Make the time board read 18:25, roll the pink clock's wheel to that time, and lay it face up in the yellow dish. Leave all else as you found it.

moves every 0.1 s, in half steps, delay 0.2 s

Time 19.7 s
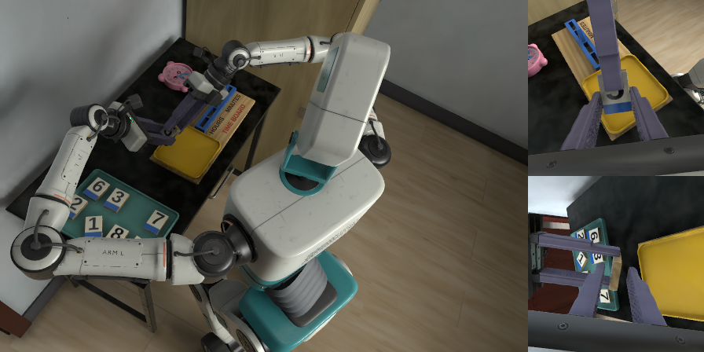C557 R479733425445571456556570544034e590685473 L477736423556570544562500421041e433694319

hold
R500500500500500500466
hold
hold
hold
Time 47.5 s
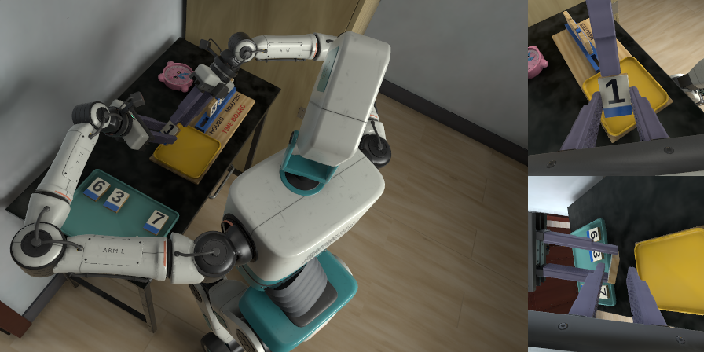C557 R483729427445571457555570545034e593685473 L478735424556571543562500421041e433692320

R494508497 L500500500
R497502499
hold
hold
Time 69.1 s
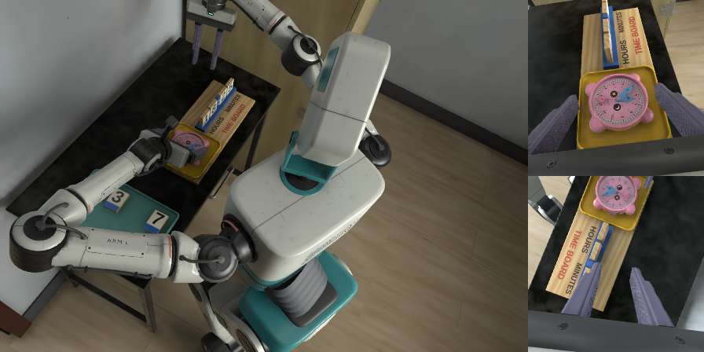C557 R497721480493595470402500522044e559678456 L490746427531568566591500458115e435680320

L495458487
L496478493
L497492499
hold
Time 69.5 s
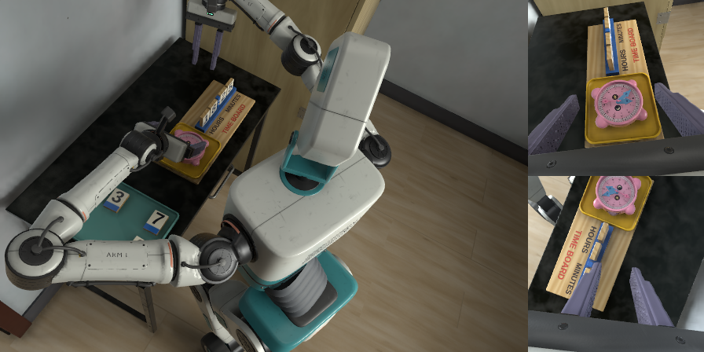C557 R497721479493595470402500522044e559678456 L488734424531568566591500458115e437679311

hold
hold
hold
hold
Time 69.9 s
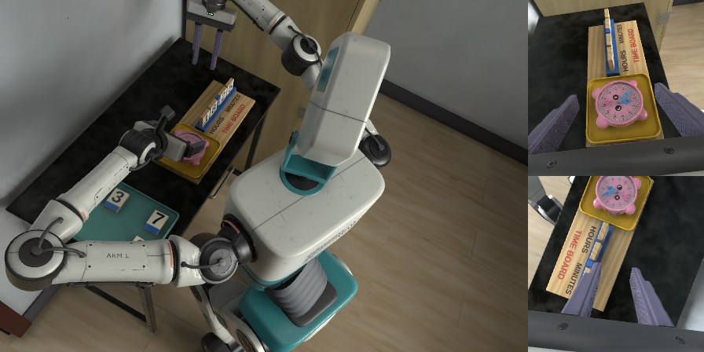C557 R497721480493595470402500522044e559678456 L488734424531568566591500458115e437679311

hold
hold
hold
hold
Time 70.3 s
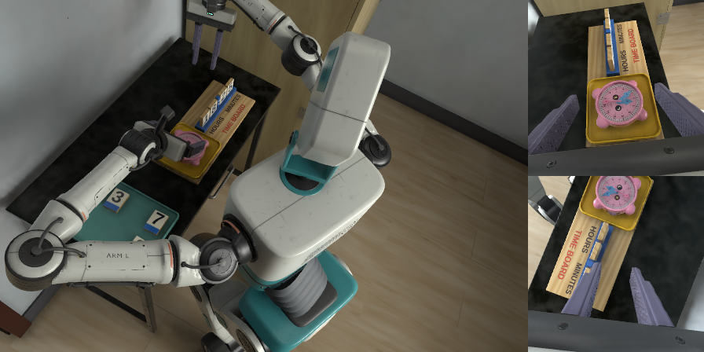C557 R497721480493595470402500522044e559678456 L488734424531568566591500458115e437679311

hold
hold
hold
hold
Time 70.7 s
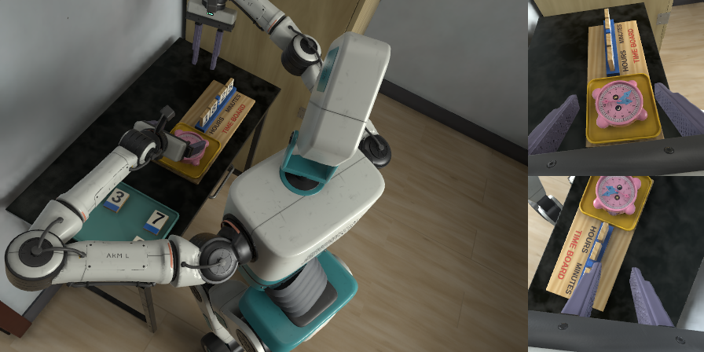C557 R497721480493595470402500522044e559678456 L488734424531568566591500458115e437679311

done
